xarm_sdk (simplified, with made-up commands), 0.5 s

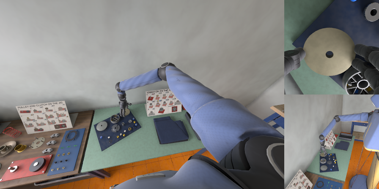R 810 -29 844, -1 1 -100, -87 50 1, 89, tips 0 -60 176, 15 51 178, -15 51 178. Base. Camera 139 -28 1733, 69 -21 -69, -29 -96 0
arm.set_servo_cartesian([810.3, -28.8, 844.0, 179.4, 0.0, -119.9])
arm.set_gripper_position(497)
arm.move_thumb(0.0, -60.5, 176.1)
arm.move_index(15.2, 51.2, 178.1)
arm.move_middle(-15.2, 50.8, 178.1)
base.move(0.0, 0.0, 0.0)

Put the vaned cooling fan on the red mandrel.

arm.set_servo_cartesian([756.8, -79.6, 877.2, 179.5, -0.3, -125.6])
arm.set_gripper_position(413)
arm.move_thumb(0.0, -49.5, 176.1)
arm.move_index(15.2, 41.1, 177.6)
arm.move_middle(-15.2, 40.9, 177.6)
